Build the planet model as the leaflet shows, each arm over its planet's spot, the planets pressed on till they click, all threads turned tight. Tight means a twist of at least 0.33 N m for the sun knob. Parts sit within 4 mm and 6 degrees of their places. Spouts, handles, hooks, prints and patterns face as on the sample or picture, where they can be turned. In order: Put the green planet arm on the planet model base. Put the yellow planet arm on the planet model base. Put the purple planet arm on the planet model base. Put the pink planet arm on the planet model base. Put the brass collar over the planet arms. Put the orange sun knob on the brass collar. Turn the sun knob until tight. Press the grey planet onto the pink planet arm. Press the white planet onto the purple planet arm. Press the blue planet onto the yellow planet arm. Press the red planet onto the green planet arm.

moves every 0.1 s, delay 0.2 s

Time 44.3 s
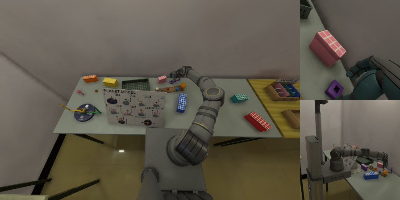C558 R552675414500600500462500592043t513512605i518567605m504567605e576603317

R500517500e500514501
R500513500e500511500
R500507500
hold
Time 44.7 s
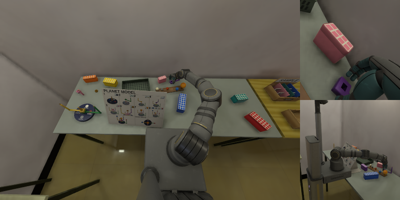C558 R552681414500600500462500592043t513512605i518567605m504567605e575606318

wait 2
R501500500t500503500i500497500m500497500
R501501500t500505500i500495500m500495500
Rt500505500i500495500
Rt500505500i500495500m500495500
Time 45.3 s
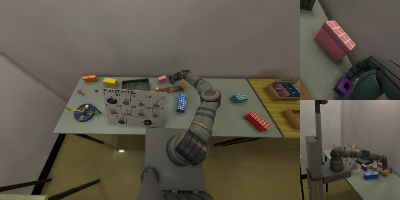C558 R552683414500600500462500592042t513512605i518566605m504567605e575608318

Rt500504500i500495500m500495500
Rt500504500i500495500m500495500
Rt500502500i500494500m500495500
Rt500504499i500497499m500499499
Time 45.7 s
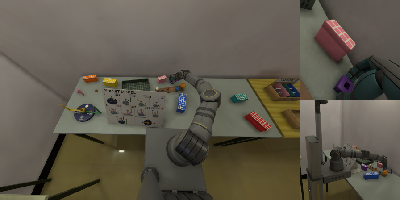C558 R552683414500600500462500592030t513518605i518560605m504560605e575608318

Rt501512497i500494498m500498499
R500499499t502520494i499490496m500496498
R500496499t502521494i499488496m500494498
R500492499i499487496m500493498
